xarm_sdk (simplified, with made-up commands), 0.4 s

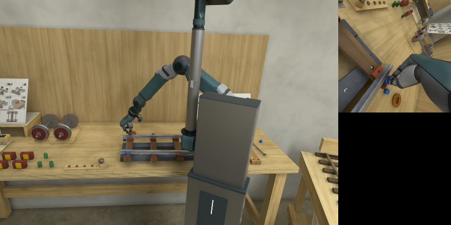R 77 626 87, 35 -4 -94, -45 87 -21, 0, tips 13 42 124, 17 52 125, 6 44 66. Base. Camera -1066 -182 781, 84 39 -37, 44 -90 4
arm.set_servo_cartesian([76.7, 625.7, 87.2, -167.6, 16.5, -149.0])
arm.set_gripper_position(0)
arm.move_thumb(13.3, 42.4, 124.3)
arm.move_index(16.6, 51.7, 125.4)
arm.move_middle(6.1, 44.0, 65.6)
base.move(0.0, 0.0, 0.0)

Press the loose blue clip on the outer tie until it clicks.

arm.set_servo_cartesian([77.4, 622.0, 100.9, -167.0, 16.1, -148.8])
arm.move_thumb(16.2, 57.3, 119.5)
arm.move_index(18.6, 39.7, 120.3)
arm.move_middle(6.1, 45.0, 63.6)
base.move(-0.1, 0.0, 0.0)
